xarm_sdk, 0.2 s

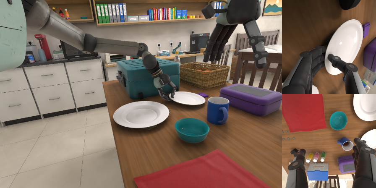R 640 -29 287, 0 0 -100, 0 100 0, 126, tips 0 -75 145, 23 74 147, 0 74 147, -23 74 147. L 661 358 35, 44 -18 -88, 81 -35 48, 0, tips 0 5 142, 23 -9 146, 0 -11 145, -23 -9 145. Camera 291 -343 355, 25 90 -35, 95 -29 -8
right.set_servo_cartesian([639.7, -29.4, 287.0, -179.9, -0.1, -180.0])
right.set_gripper_position(850)
right.move_thumb(0.0, -75.3, 145.1)
right.move_index(23.0, 73.6, 146.7)
right.move_middle(0.0, 73.6, 146.7)
right.move_ring(-23.0, 73.6, 146.7)
left.set_servo_cartesian([660.5, 357.9, 35.1, 151.4, -0.3, 67.0])
left.set_gripper_position(0)
left.move_thumb(0.0, 4.8, 141.6)
left.move_index(23.0, -8.7, 145.8)
left.move_middle(0.0, -11.3, 144.6)
left.move_ring(-23.0, -8.9, 145.1)

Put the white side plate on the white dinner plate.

right.set_servo_cartesian([639.0, -29.7, 287.3, -180.0, 0.0, -180.0])
left.set_servo_cartesian([658.3, 352.1, 49.4, 142.4, -0.2, 69.4])
left.move_thumb(0.0, -16.1, 128.7)
left.move_index(23.0, 8.2, 138.2)
left.move_middle(0.0, 0.5, 139.5)
left.move_ring(-23.0, 6.0, 139.1)
